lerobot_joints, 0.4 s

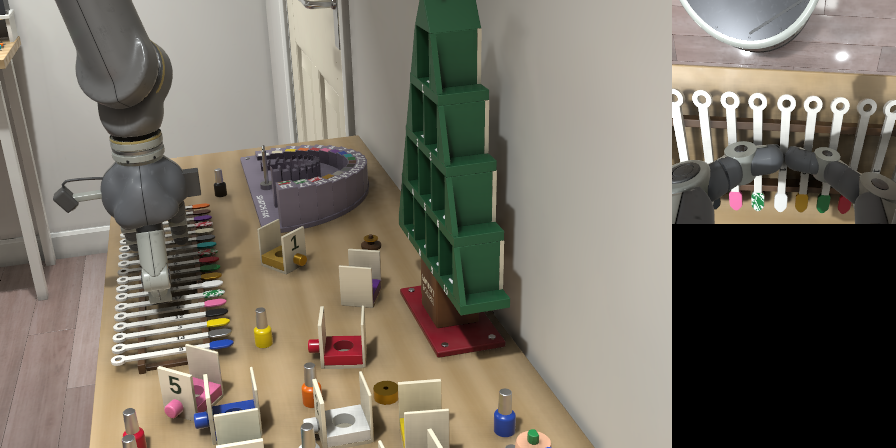R joints -2 42 -17 127 40 19 -118, 454 -98 17, 0 1 -100, 53 85 1, 1, tips 0 -13 158, 30 124 158, 0 11 160, -30 124 158. Torso joints 816. Camera -6 -944 513, 61 68 -41, 72 -69 -6
{"j1.pos": -1.5, "j2.pos": 42.3, "j3.pos": -17.0, "j4.pos": 126.9, "j5.pos": 40.5, "j6.pos": 19.2, "j7.pos": -118.2, "grip.pos": 1, "thumb_x.pos": 0.0, "thumb_y.pos": -13.1, "thumb_z.pos": 157.9, "index_x.pos": 30.3, "index_y.pos": 124.1, "index_z.pos": 157.6, "middle_x.pos": 0.0, "middle_y.pos": 11.1, "middle_z.pos": 160.3, "ring_x.pos": -30.3, "ring_y.pos": 124.1, "ring_z.pos": 157.6, "t1.pos": 816.3}

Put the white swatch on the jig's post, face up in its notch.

{"j1.pos": -2.5, "j2.pos": 41.2, "j3.pos": -18.1, "j4.pos": 127.3, "j5.pos": 39.4, "j6.pos": 20.3, "j7.pos": -117.6, "grip.pos": 0, "thumb_x.pos": 0.0, "thumb_y.pos": -13.0, "thumb_z.pos": 156.9, "index_x.pos": 30.3, "index_y.pos": 121.5, "index_z.pos": 159.2, "middle_x.pos": 0.0, "middle_y.pos": 10.2, "middle_z.pos": 159.3, "ring_x.pos": -30.3, "ring_y.pos": 121.5, "ring_z.pos": 159.2, "t1.pos": 816.3}
